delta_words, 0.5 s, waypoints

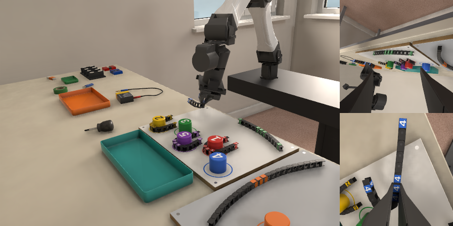R 91 340 900, -25 96 13, 97 25 -2, 10. L 442 285 653, -77 59 24, -11 25 -96, 75. Camera 392, -2 39 92, 100 6 0

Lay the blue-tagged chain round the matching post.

R right 23 up 22 near 59 tipnear 17 cw 39 tipleft 3 close 2 L right 0
